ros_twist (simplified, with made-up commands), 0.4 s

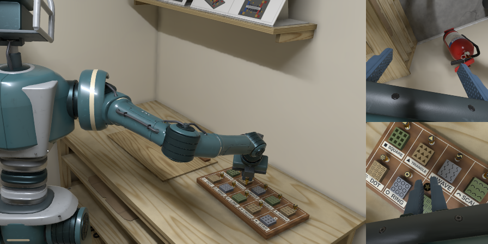R 102 -718 975, 49 -12 -86, -24 -97 0, 13. L 316 156 1373, 0 0 -100, 0 100 0, 110. Base. Camera -1032 -379 1688, 91 -8 -41, -7 -100 5

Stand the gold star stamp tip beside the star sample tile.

right_twist: {linear: {x: -0.206, y: -0.113, z: -0.026}, angular: {x: 0.01, y: 0.01, z: -0.02}}
right_gripper: {position: 0.008}
left_twist: {linear: {x: 0.000, y: 0.000, z: 0.000}, angular: {x: 0.00, y: 0.00, z: 0.00}}
left_gripper: {position: 0.110}
cmd_vel: {linear: {x: 0.000, y: 0.000}, angular: {z: 0.000}}
